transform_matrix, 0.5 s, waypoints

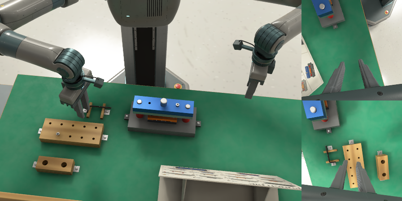R 569 -218 1025, 0 1 -100, 90 -43 -1, 26. L 516 368 1057, 0 0 -100, -95 31 0, 41. Base. Camera 1268 0 2117, -56 1 -83, 2 100 0
right matrix: 0.431 0.902 -0.004 0.569 0.902 -0.431 0.005 -0.218 0.003 -0.006 -1.000 1.025; gripper: 0.026
left matrix: -0.305 -0.952 -0.004 0.516 -0.952 0.305 -0.001 0.368 0.002 0.004 -1.000 1.057; gripper: 0.041
base: 0.000 0.000 0.000

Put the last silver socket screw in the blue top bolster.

right matrix: -0.028 1.000 -0.009 0.584 1.000 0.028 0.001 -0.328 0.001 -0.009 -1.000 0.960
left matrix: -0.305 -0.952 -0.004 0.516 -0.952 0.305 0.000 0.368 0.001 0.004 -1.000 1.057
